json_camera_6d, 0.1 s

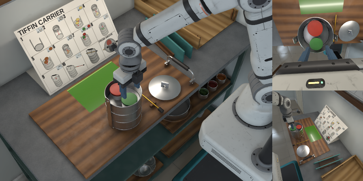R -20 -3 1140, 0 62 78, 70 -56 44, 55. Base. Camera 1105, 0 -62 -79
{"arm": {"position": [-0.020, -0.003, 1.140], "rotation": [-0.715, -0.548, 0.435, 0.700, -0.560, 0.444], "gripper": 0.055}, "base": [0.000, 0.000, 0.000]}

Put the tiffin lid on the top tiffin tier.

{"arm": {"position": [0.001, -0.035, 1.138], "rotation": [-0.778, -0.492, 0.391, 0.628, -0.610, 0.483], "gripper": 0.030}, "base": [0.000, 0.000, 0.000]}
